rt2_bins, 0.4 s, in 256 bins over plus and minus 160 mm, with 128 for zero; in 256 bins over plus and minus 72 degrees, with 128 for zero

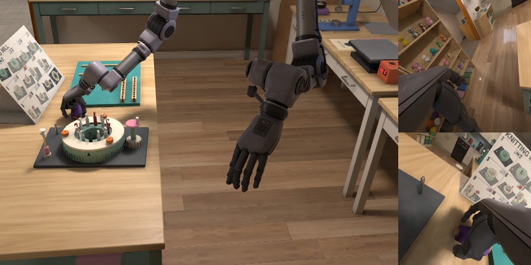R 407 -512 24, 1 0 -100, 55 -84 0, 34, tips 15 13 124, 23 80 125, 5 43 74, -11 40 66, -27 38 60. L 592 424 327, 0 0 -100, -100 0 0, 96, tips 15 12 123, 26 -105 124, 5 -106 125, -16 -106 122, -40 -102 103. Base. Camera 1295 816 947, -66 -51 -55, -62 78 3

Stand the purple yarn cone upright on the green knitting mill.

0 128 128 127 128 128 128 186 128 133 128 128 124 128 128 128 128 128 128 128 128 128 128 128 128 128 128 128 128 0 128 128 128 128 128 128 128 128 128 128 128 128 128 128 128 128 128 128
